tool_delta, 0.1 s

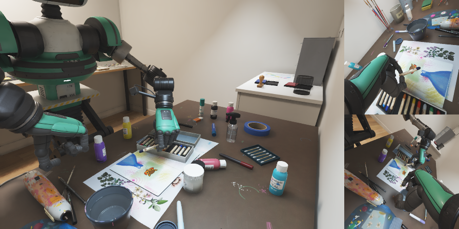R -228 251 347, 0 100 1, 51 0 86, 14, tips 17 25 106, 18 65 108, 6 43 74, -10 41 66, -21 39 60. L -47 343 543, -17 99 -2, -28 -3 96, 0, tips 18 -36 105, 19 -55 108, 7 -45 63, -11 -43 56, -22 -41 51. Base. Camera 406, 0 37 93, 100 0 0

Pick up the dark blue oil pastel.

R500499500500500498488t501512496i502490495m500500497r500500498l500500498 L514484505498501519500t501495498i501505497m500500500r500500500l500500500 B500500500
